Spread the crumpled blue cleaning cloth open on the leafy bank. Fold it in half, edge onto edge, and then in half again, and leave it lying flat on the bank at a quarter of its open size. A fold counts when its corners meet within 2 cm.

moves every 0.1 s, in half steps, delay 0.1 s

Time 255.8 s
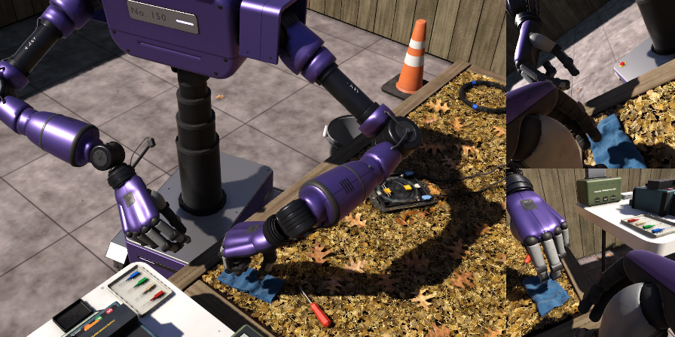C539 R442852602561579507511500401026t526556718i542608719m511608719r483570616l463568605e289775691 L498860572500600499589499455041t526452717i541384719m511384719r483430616l463432604e610782635

L506534520
L502532510
L502530506
L502528502
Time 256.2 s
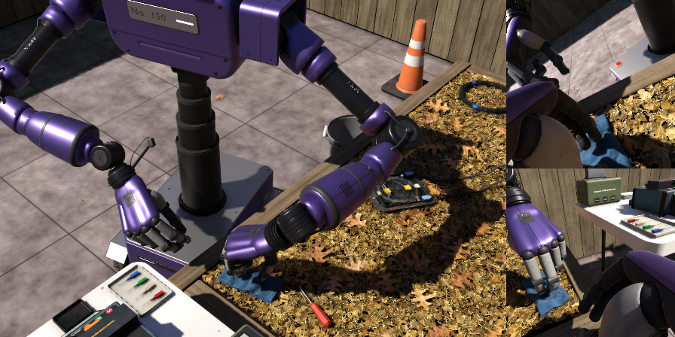C539 R442852602561579507511500401026t526556718i542608719m511608719r483570616l463568605e289776691 L498868576500600500589500455041t526452717i541384719m511384719r483430616l463432604e611784639

L502522500
L500514502
L502508502
hold
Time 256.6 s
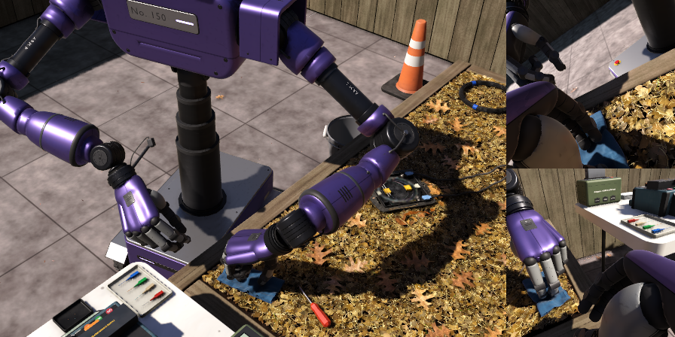C539 R442852602561579507511500401026t526556718i542608719m511608719r483570616l463568605e289775691 L498872576500600500589500455041t527452717i541385719m511384719r483430616l463432605e610786639

Lt500500501i500499501
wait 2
L502510502t500496500i501503500m500504500
Lt500495500i500505500m500511500
Lt500494500i500506500
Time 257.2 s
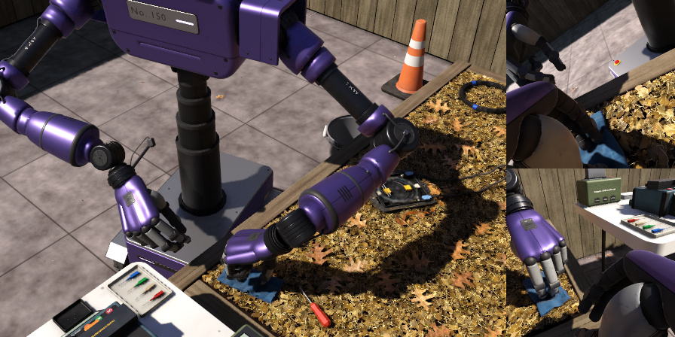C539 R442852602561579507511500401026t526556718i542608719m511608719r483570616l463568605e289776691 L498872576500600500589500455039t527451718i542386720m511386719r483430616l463432605e610786639

Lt499494500i500501500m500505500
Lt500494499m500502500
Li499504499l500500499
Lt501487496i499509498m500506498r500499496l500499496
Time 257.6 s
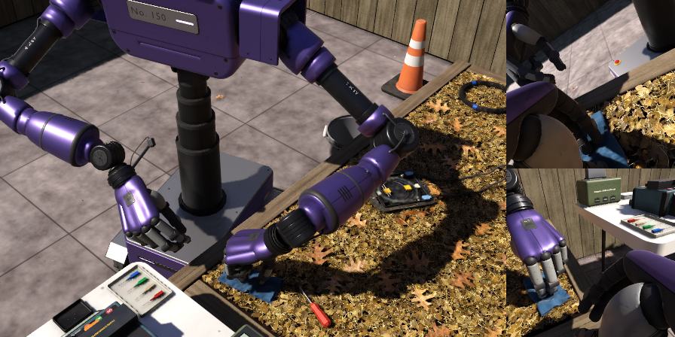C539 R442852602561579507511500401026t526556718i542608719m511608719r483570616l463568605e289776691 L498872576500600500589500455029t527446718i542387720m511394719r483430616l463432604e610786639

Lt502481494i498513497m500509496r500500495l501500495
Lt502481494i499512497m499509496r500500495l501499496
Lr500500495l501499496
Lt500495499r500499495l501499496
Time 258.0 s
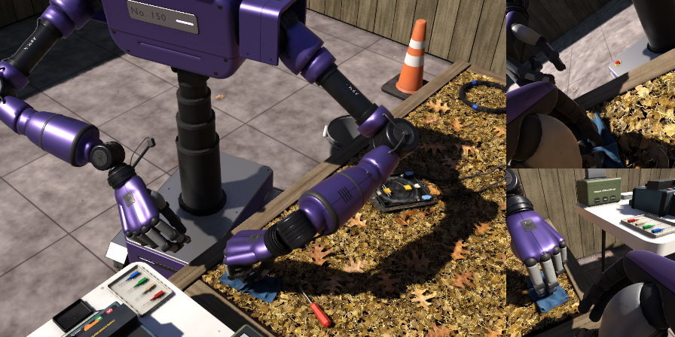C539 R442852602561579507511500401026t526556718i542608719m511608719r483570616l463568605e289776691 L498872576499600500589501455000t528427712i540400717m510404715r483430610l463431599e610787639

Lt499499501m500501501r500499495l501499496
Lt499501501i500501500r500499495l500499496
Lt499503502i500501501m501500501r499499495l500499496
Lt499506502i500500501m501499501r499499495l500499496
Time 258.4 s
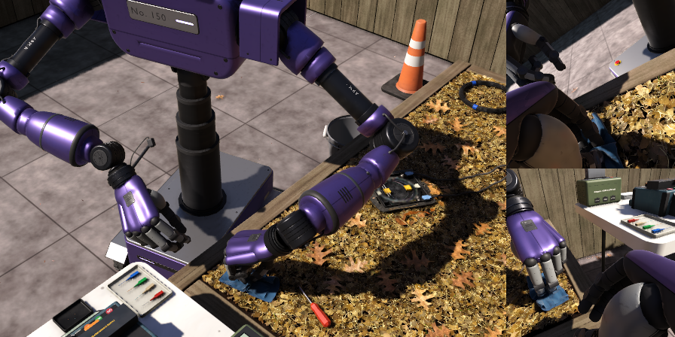C539 R442852602561579507511500401026t526556718i542608719m511608719r483570616l463568605e289776691 L498872576499600500589501455000t528427713i541401717m510405716r483429603l463429593e610787639

Lt499507503i500499502m500498502r499499496l500499496
Lt499506503m500498502r500498497l500499497
Lt500505502i501498501r500497499l500499500
Lr500499503l501501503
